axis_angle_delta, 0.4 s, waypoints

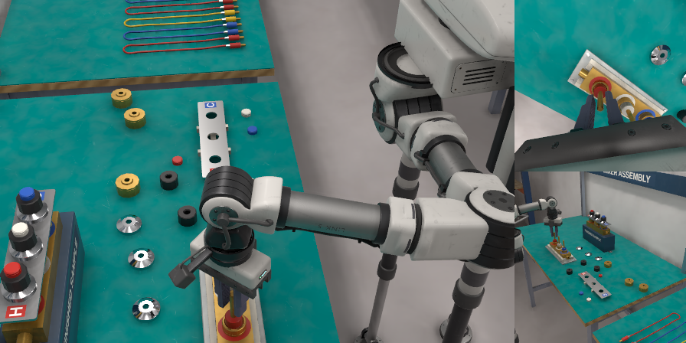R 626 265 110, 0 0 -100, 66 -75 0, 20. Base. Camera 747 893 959, -18 -72 -67, -97 25 0

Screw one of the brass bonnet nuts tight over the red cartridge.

position: 0.1 -0.4 3.9; rotation: 0.01 -0.04 1.00 1.0
base: 0.0 0.0 0.0
